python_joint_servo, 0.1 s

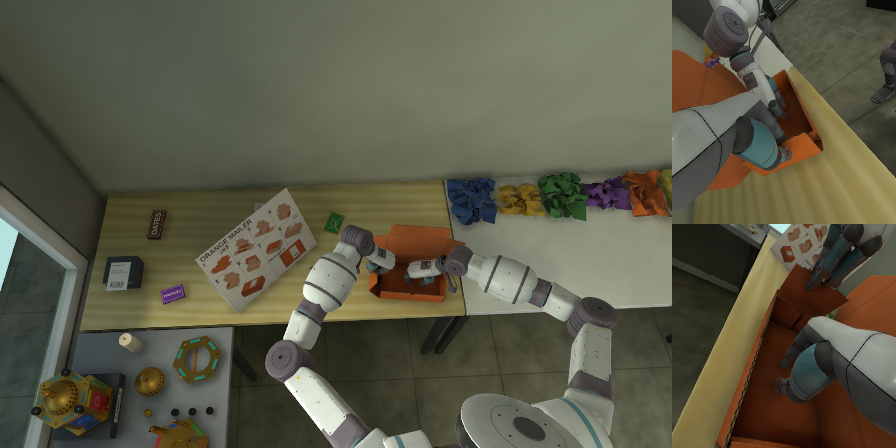R joints 73 41 -74 93 76 -47 -19, 701 -77 822, -1 1 -100, 45 89 0, 8, tips 22 38 152, 23 79 153, 8 54 89. L joints 79 31 -63 82 86 -81 -59, 737 82 930, 7 16 -98, 19 97 17, 0, tips 22 -50 152, 26 -67 155, 9 -55 79. Torso joints 513. Base. Camera 88 345 2578, 47 -9 -88, -20 -98 -1
right.servo_j([1.280, 0.720, -1.300, 1.616, 1.330, -0.827, -0.334])
right.gripper.move(0.008)
right.move_thumb(0.022, 0.038, 0.152)
right.move_index(0.023, 0.079, 0.153)
right.move_middle(0.008, 0.054, 0.089)
left.servo_j([1.381, 0.546, -1.095, 1.434, 1.502, -1.410, -1.030])
left.gripper.move(0.000)
left.move_thumb(0.022, -0.050, 0.152)
left.move_index(0.026, -0.067, 0.155)
left.move_middle(0.009, -0.055, 0.079)
torso.move(0.513)
base.move(0.000, 0.000, 0.000)

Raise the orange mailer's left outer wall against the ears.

right.servo_j([1.271, 0.718, -1.305, 1.604, 1.327, -0.817, -0.347])
right.gripper.move(0.013)
right.move_thumb(0.022, 0.036, 0.153)
right.move_index(0.023, 0.082, 0.154)
left.servo_j([1.363, 0.563, -1.067, 1.378, 1.585, -1.394, -1.126])
left.move_thumb(0.026, -0.078, 0.141)
left.move_index(0.030, -0.040, 0.141)
left.move_middle(0.009, -0.056, 0.078)
torso.move(0.511)
